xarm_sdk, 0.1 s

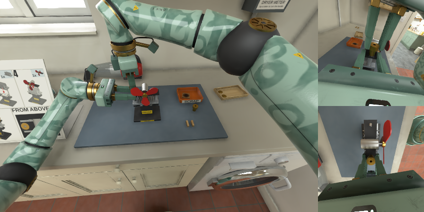R 518 62 1089, 0 -1 -100, -97 -22 0, 24. L 519 65 1054, 1 -99 -14, -100 -1 1, 32. Base. Head -5 46. Camera 156 -6 1352, 69 -6 -72, -8 -100 0
right.set_servo_cartesian([518.4, 61.8, 1089.2, 180.0, -0.7, -77.1])
right.set_gripper_position(183)
left.set_servo_cartesian([519.1, 65.4, 1053.6, 175.7, -82.0, -85.4])
left.set_gripper_position(244)
base.move(0.0, 0.0, 0.0)
head.move(-4.6, 45.9)

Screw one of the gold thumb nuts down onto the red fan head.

right.set_servo_cartesian([518.1, 62.0, 1089.6, 180.0, -0.2, -108.1])
right.set_gripper_position(0)
left.set_servo_cartesian([518.9, 65.4, 1053.6, 175.6, -81.9, -85.2])
left.set_gripper_position(0)
